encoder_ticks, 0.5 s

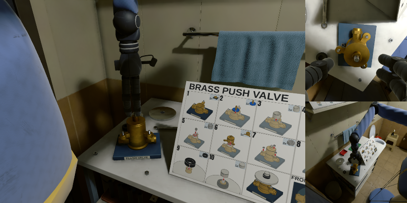R joints 95 18 -113 113 -69 -3 -20, 616 21 986, -1 -1 -100, -92 -40 1, 82, tips 0 -53 177, 15 51 178, -15 51 178. Torso joints 864. Camera 70 -281 1276, 84 36 -42, 37 -93 -4
3131,2248,765,3333,1263,2011,1826,82,0,-53,177,15,51,178,-15,51,178,864

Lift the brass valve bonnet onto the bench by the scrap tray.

3118,2245,749,3323,1279,1994,1816,82,0,-53,177,15,52,178,-15,52,178,863
